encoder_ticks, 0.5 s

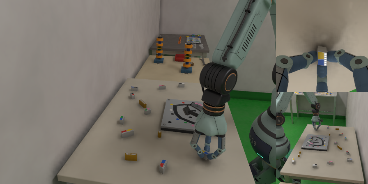R joints -27 15 124 -9 32 -154, 328 172 25, 0 -1 -100, -99 -14 0, 13, tips 0 -15 146, 13 8 146, -11 7 146. Torso joints 231. Base. Camera 574 731 484, -5 -91 -40, -100 5 0
1745,2224,3460,1945,2415,292,13,0,-15,146,13,8,146,-11,7,146,231,0,0,2048

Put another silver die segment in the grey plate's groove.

1789,2133,3492,1969,2469,310,1,0,-5,141,1,-1,139,0,-1,140,231,0,0,2048
